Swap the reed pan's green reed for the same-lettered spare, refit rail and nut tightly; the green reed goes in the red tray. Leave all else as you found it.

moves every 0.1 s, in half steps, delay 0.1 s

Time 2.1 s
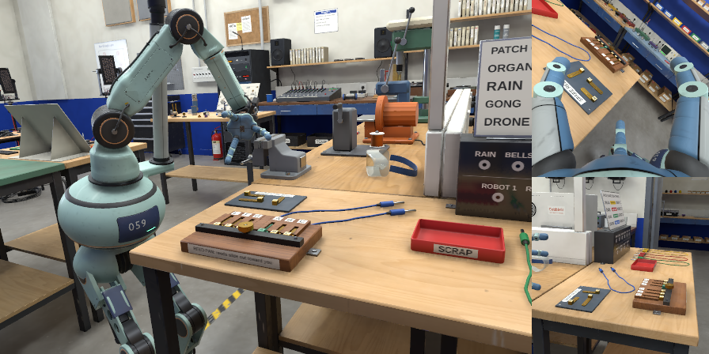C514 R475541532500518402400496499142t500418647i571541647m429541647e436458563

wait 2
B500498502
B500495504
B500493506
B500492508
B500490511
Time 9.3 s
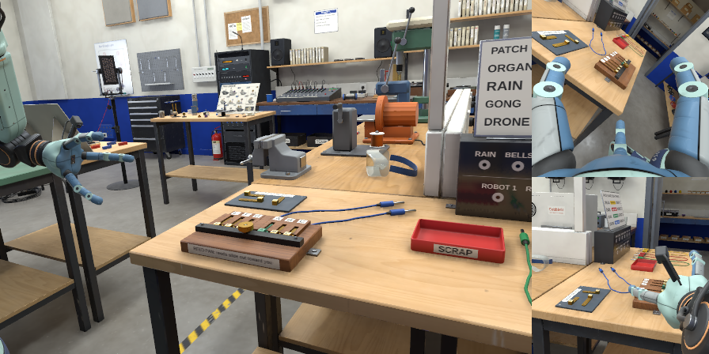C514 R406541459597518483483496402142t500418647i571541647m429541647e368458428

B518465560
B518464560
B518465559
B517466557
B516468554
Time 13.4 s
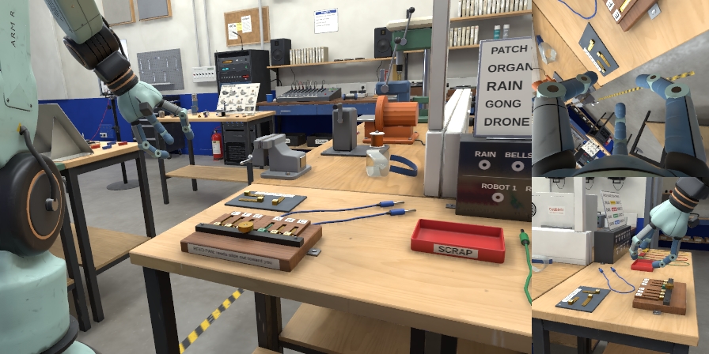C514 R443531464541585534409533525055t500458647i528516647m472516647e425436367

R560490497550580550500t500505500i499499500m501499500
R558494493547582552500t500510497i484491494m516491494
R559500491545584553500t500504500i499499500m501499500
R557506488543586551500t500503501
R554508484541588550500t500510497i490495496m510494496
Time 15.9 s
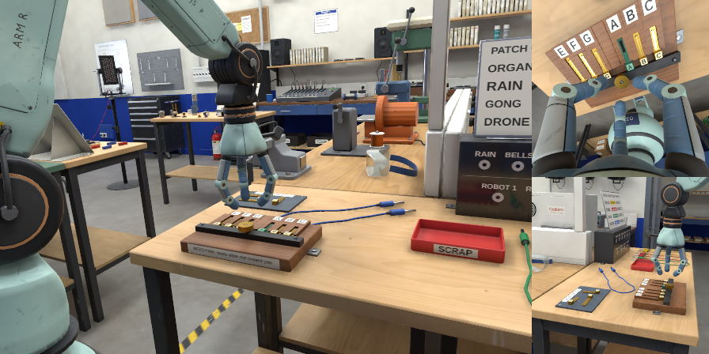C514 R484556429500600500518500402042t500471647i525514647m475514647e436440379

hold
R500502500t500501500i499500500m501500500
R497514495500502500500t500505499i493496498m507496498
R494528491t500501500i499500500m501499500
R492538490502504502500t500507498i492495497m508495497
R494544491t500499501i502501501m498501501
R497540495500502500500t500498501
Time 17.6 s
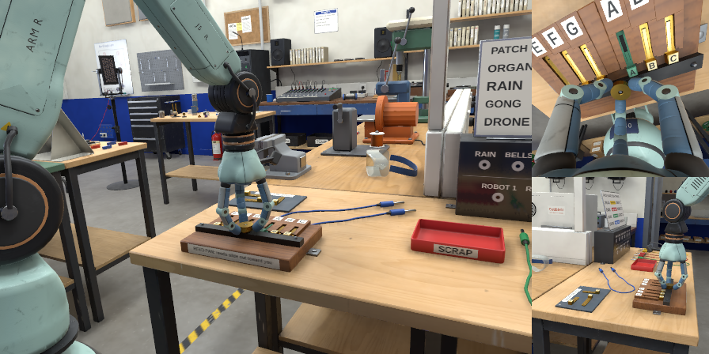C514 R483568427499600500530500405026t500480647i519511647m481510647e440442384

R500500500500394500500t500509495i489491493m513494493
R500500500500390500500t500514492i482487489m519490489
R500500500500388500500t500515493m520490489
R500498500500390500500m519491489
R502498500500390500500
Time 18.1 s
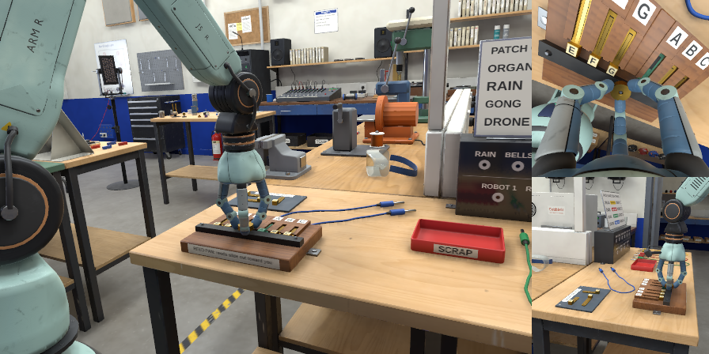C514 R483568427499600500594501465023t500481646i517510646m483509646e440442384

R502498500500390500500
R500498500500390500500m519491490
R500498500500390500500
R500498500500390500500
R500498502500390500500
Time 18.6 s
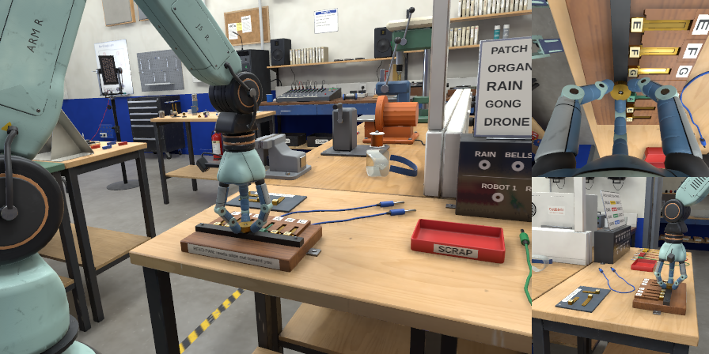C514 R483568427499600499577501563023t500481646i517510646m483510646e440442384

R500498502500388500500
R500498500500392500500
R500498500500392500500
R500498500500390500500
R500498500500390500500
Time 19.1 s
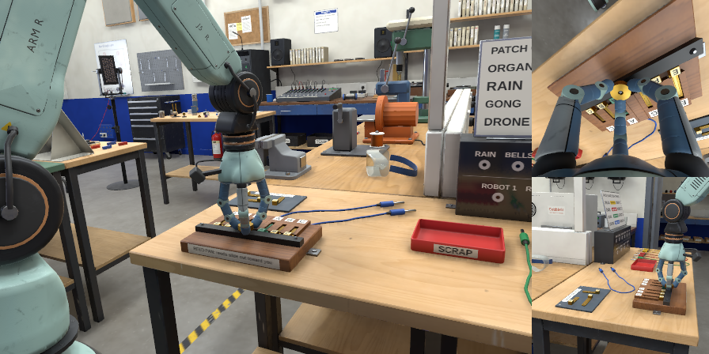C514 R483568427499600499485501599023t500481646i517510646m483510646e440442384

R500498500500390498500
R500498500500390498500
R498498500500390500500i483487490m519492490
R500498500500390500500
R500498500500390500500
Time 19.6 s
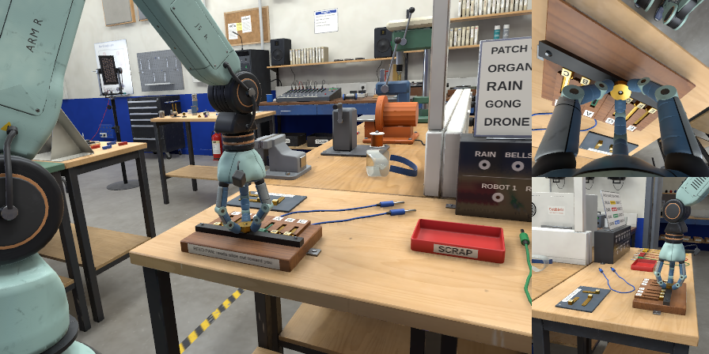C514 R483568427500600500407500537023t500481646i517510646m483510646e440442384

R498498500500390500500
R500498500500398500500
R500498500500436500500
hold
R500498498500496500500
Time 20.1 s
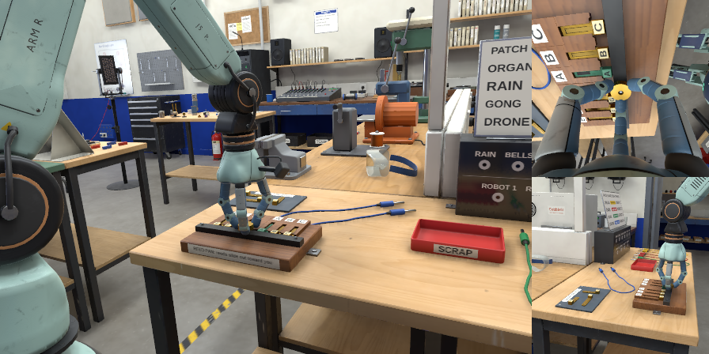C514 R483568427499600500413499450023t500481646i518509646m484510646e440442384

hold
hold
R500498500500504500500t500511495i486491493m514493493
R500498500500516500500t500504499i495497498m505497498
R500498498500554500500t500499500i501500500m499500500
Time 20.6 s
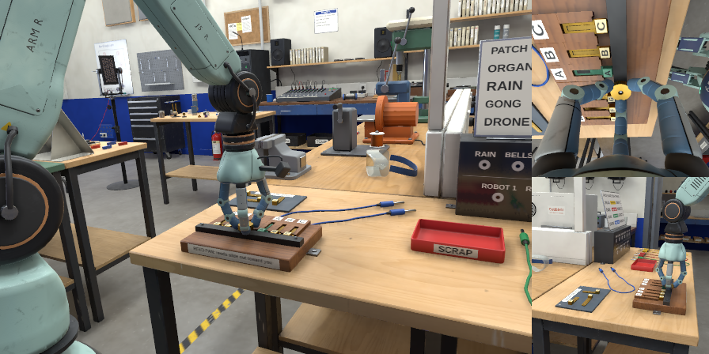C514 R483568427499600500413499451024t500481646i518509647m483511646e440442384

R500498498500592500500t500497500i502502500m497501500
R500500500500610500500t500496500i504502500m496502500
R500500500500614500500
R500500500500616500500t500498500
R500500500500614500500t500498500i500501500
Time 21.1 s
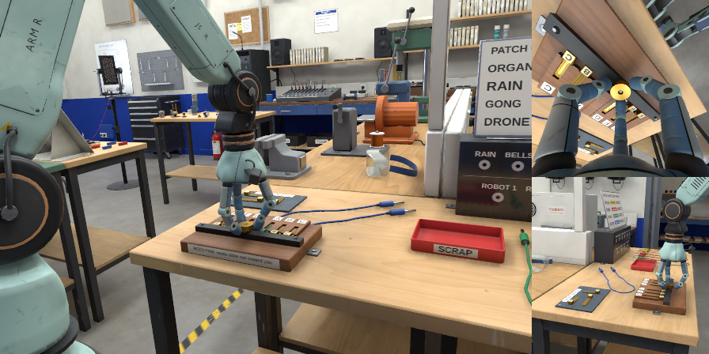C514 R483568427500600500404500528033t500476647i522511647m479513647e440442383

R500500500500614500500i500501500m499500500
R500500500500614500500
R500500500500614500500m499500500
R500500500500614500500
R500500500502614500500
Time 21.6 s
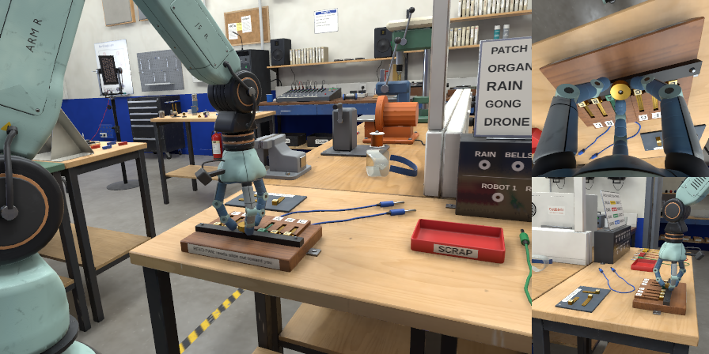C514 R483568427500600499480501598035t500474647i523512647m478513647e440442384

R500500500502612500500
R500500500500614502500
R500500500500614502500
R500500500500614500500
R500500500500614500500
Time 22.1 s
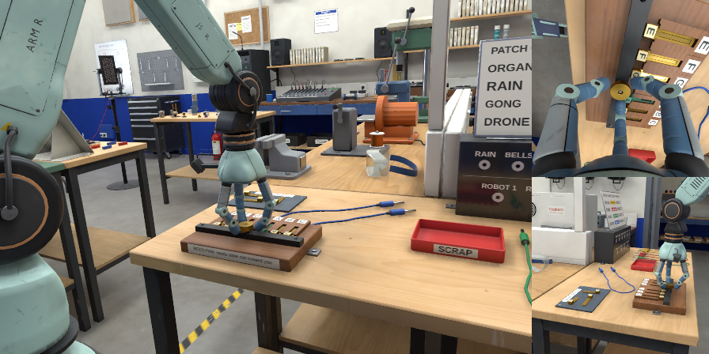C514 R483568427499600499577501563036t500474647i523512647m478513647e440442384

R500500500500614500500
R500500500500614500500
R500500500500614500500
R500500500500614500500
R500500500500616500500
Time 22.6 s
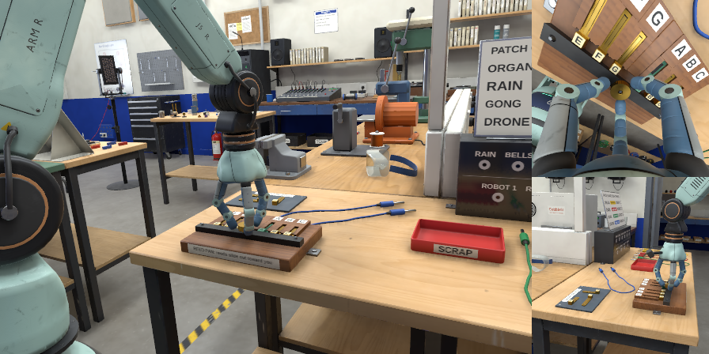C514 R483568427499600499592501462036t500474647i523512647m478513647e440442384

R500500500500614500500
R500500500500612500500
R500500500500614500500
R500500500500614500500
R500500500500606500500
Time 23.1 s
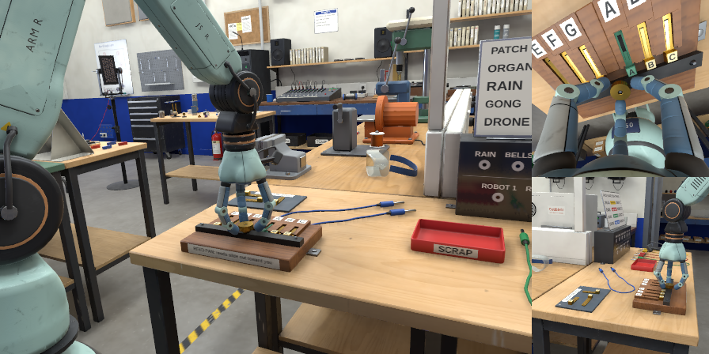C514 R483568427499600500509500400036t500474647i523512647m478513647e440442383

R500500500500566500500
hold
hold
hold
R500500500500496500500t500506500i495498500m505497500
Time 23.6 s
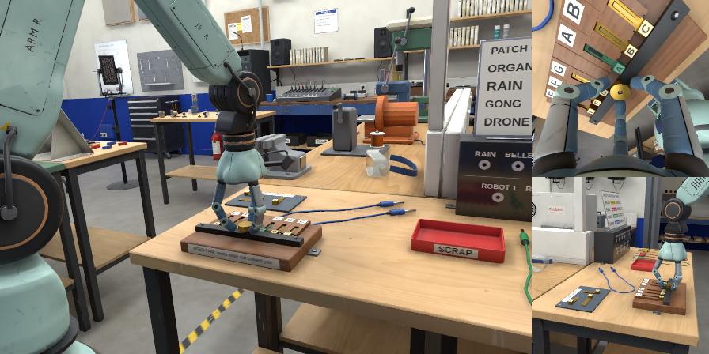C514 R483568427499600500459500409036t500474647i523512647m478513647e440442383

R500500500500492500500
R500500500500488500500t500506500i495497500m505497500
R500500500500480500500t500501500i495497500m501499500
R500500500500446500500t500505498i494497497m506497497
R500500500500408500500t500511495i488493493m513493493
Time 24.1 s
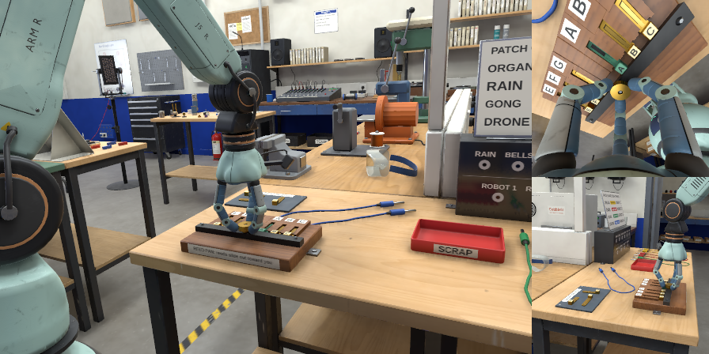C514 R483568427499600500469500405027t500479647i519511648m481511647e440442383

R500500500498390500500t500515493i483489490m519490490
R498498500500388500500t500516492i482488489m519490489
R498498500500386500500i483488490
R500498500500386500500t500515493m518490490
R500498500500386500500
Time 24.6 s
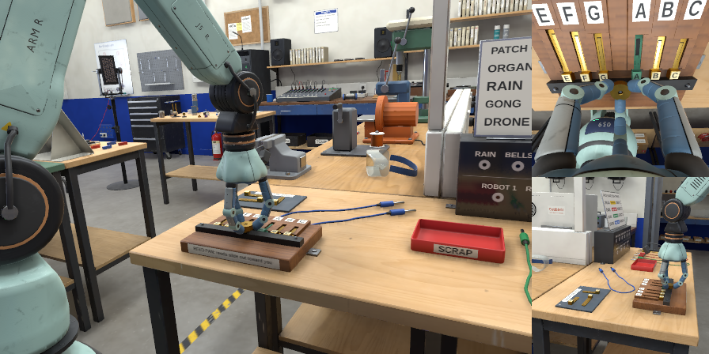C514 R483568427499600499561500421023t500481646i517511646m483510646e440442384

R500498500500386500500
R500498500500386500500
R500498500500388500500
R500498500498388500500
R500498500498386500500i483487489m519491490
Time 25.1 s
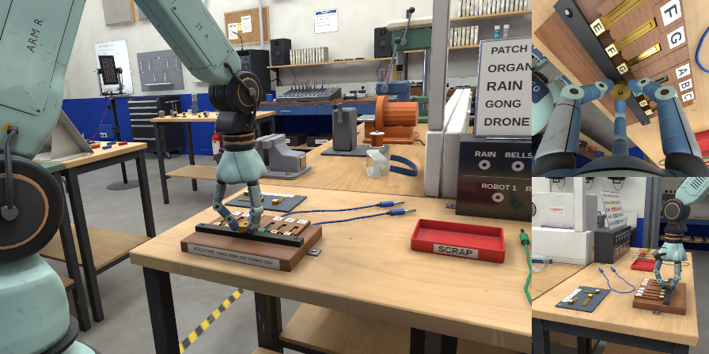C514 R483568427499600499597501526023t500481646i517511646m483510646e440442384

R500498500500386500500
R500498500500388500500
R500498500500386500500
R500498500498386500500
R500498500498388500500
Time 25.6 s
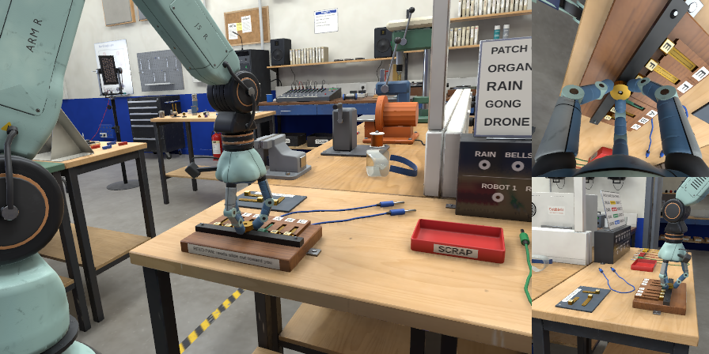C514 R483568427500600499522501597023t500481646i517510646m483510646e440442384

R500498500500388500500
R500498500500386500500
R500498500498388500500
R500498500498388500500
R500498500500386500500
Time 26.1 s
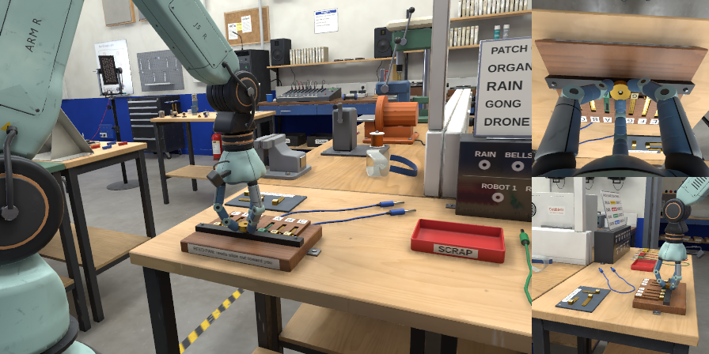C514 R483568427501600499433501574023t500481646i517510646m483510646e440442383

R500498500500386500500
R500498500500388500500
R500498500498388500500
R500498500498396500500
R500498500500434500500
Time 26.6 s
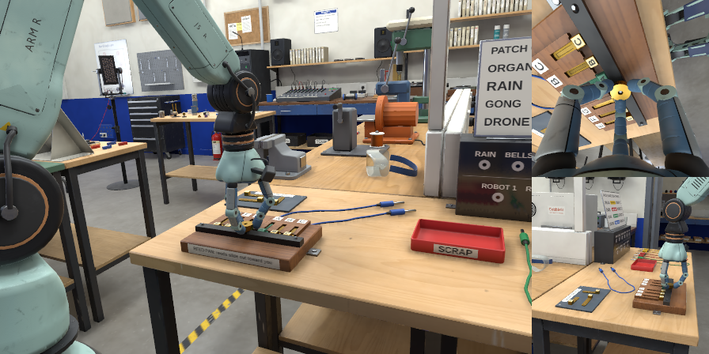C514 R483568427500600500406500467023t500481646i517510646m483510646e440442383

R500498500500478500500
R500498500500496500500t500513494i486488491m515492492
Rt500511495i489490493m512493494
hold
hold
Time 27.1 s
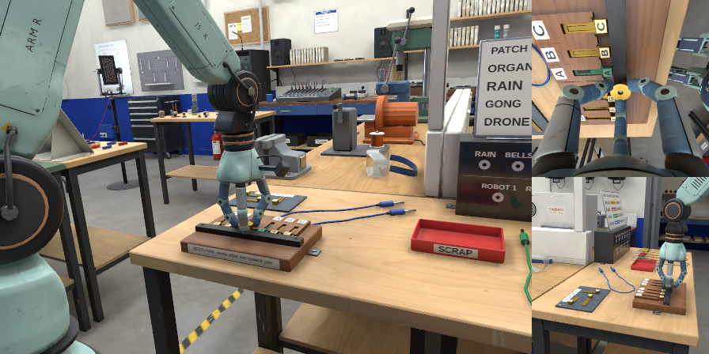C514 R483568427500600500414500449024t500480646i518510646m483510646e440442383

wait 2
R500496498
hold
Ri487489493m513492494
Rt500513494i485488491m515491492
Rt500515493i484487490m517490491
R500496500500502500500t500508497i492494496m509495496
R500496500500506500500t500499500i501500500m501500500
R500498500500532500500t500498500i502501500m498501500
R500498500500576500500t500496500i503502500m496502500
R500498500500608500500i503502500
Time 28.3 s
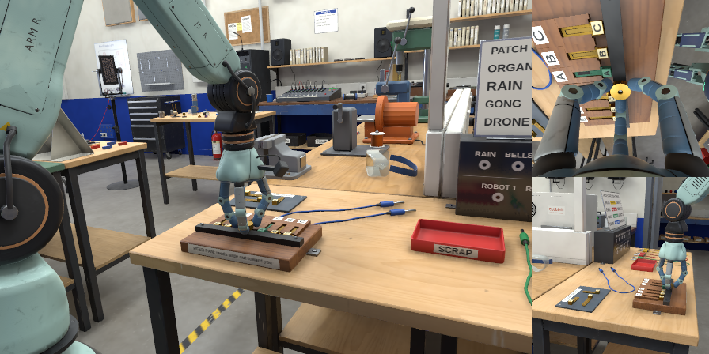C514 R483567427500600500409500459027t500478647i519510647m482511647e440442383

R500500500500616500500
R500500500500616500500t500498500
R500500500500618498500i501501500m499500500
R500500500500616498500
R498500500502618500500
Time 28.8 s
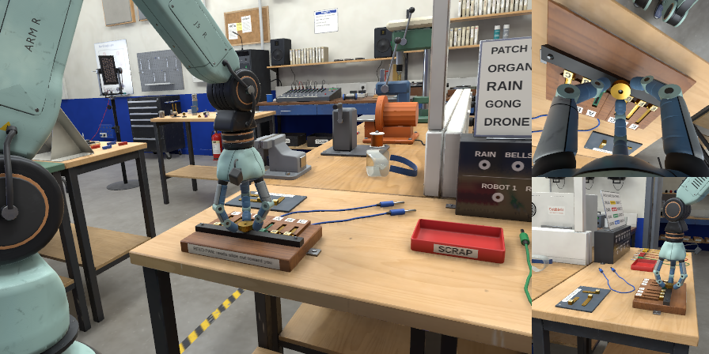C514 R483567427501600499420501560035t500474647i522512647m478512647e439442383

R500500500502618500500m499501500
R500500500500616500500
R500502500500616500500
R500500500502618500500
R500500500502618500500
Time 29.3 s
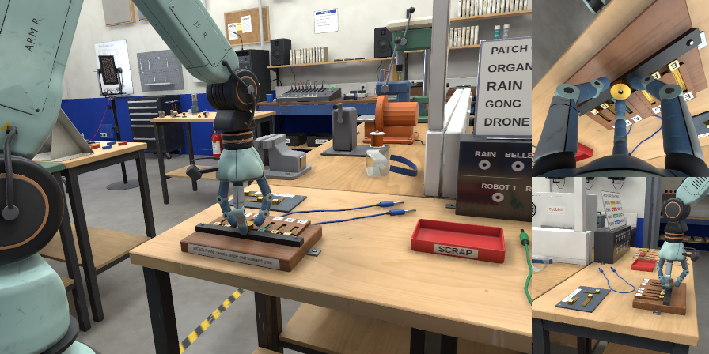C514 R483567427501600498518502598036t500474647i523513647m477513647e440442383

R500500500500616500500
R500500500500618500500
R500500500502618500500
R500500500502618500500
R500500500500616500500
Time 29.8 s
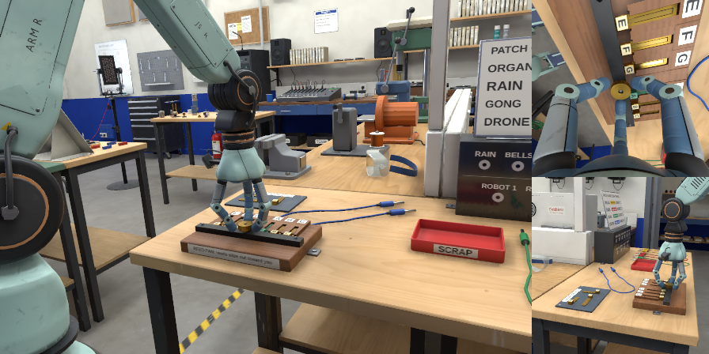C514 R483567427499600499596501526036t500474647i523513647m477513647e440442383

R500500500500616500500
R500500500500616500500
R500500500500618500500
R500500500500618500500
R500500500500618498500
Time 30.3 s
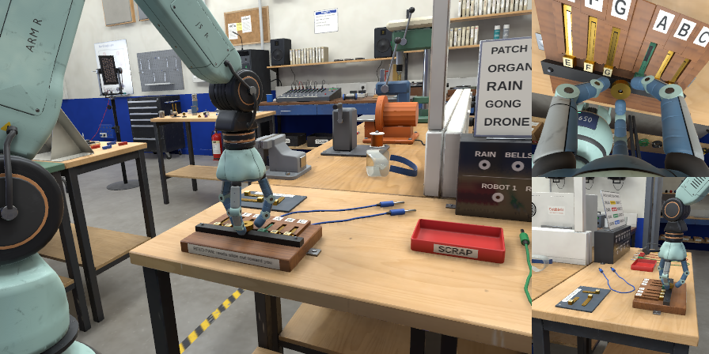C514 R483567427499600499567500426036t500474647i523513647m477513647e440442383

R500500500500616498500
R500500500502618500500
R500500500502616500500
R500500500500590500500
R500500500500544500500
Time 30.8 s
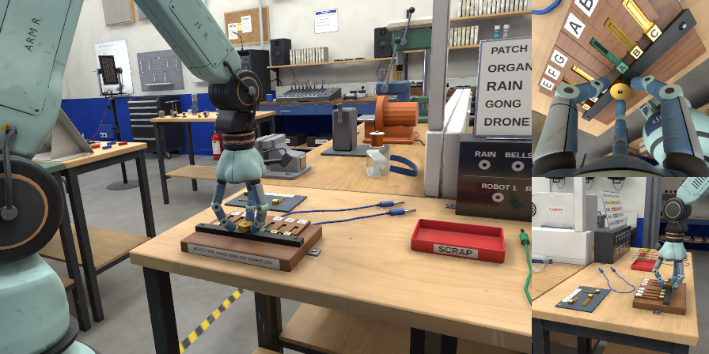C514 R483567427499600501463500407036t500474647i523513647m477513647e440442383

hold
hold
hold
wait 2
R500502500
hold
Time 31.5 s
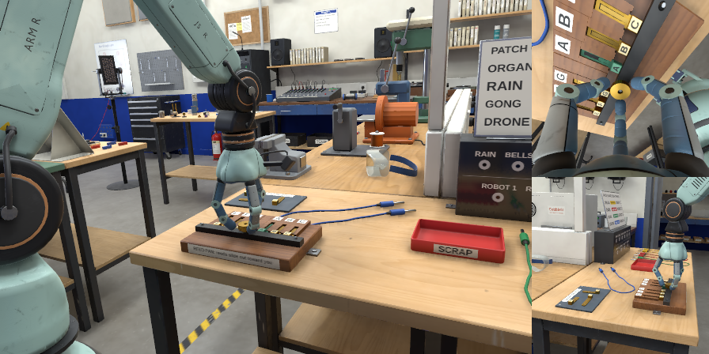C514 R483567427499600501446500416036t500474647i523513647m477513647e440442383

hold
hold
R500500500498496500500t500505500i495497500m504497500
R500500500498492500500
R500500500500488500500t500505500i495497500m505497500
R500500500500480500500t500506500i495497500m505498500
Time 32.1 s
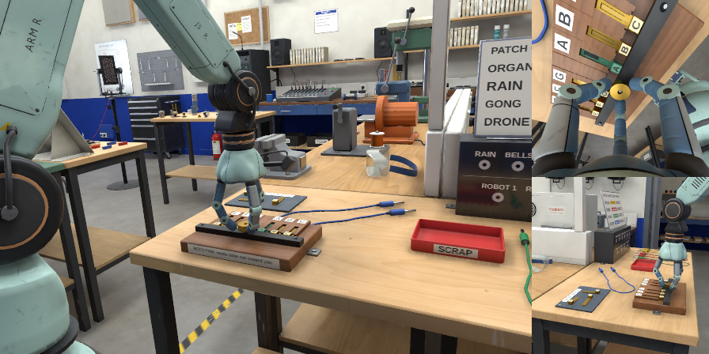C514 R483567427499600500448499414029t500478647i519511647m480511647e440442383

R500500500500444500500t500500499i499500500m505497500
R500500500500404500500t500506497i493495496m507496496
R500500500500388500500t500512494i486491491m514493492
R500500500500384500500t500517492i480487488m519491488
R500498500500384502500t500516493i481488489m519491490
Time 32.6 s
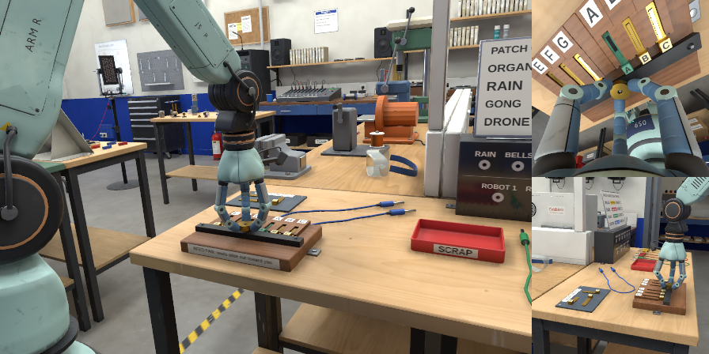C514 R483568427499600500510500400024t500479646i517511647m482509646e440442383

R500498500500384502500
R500498500500384500500i482487489
R500498500500384500500
R500498500500384500500
R500498500500384500500
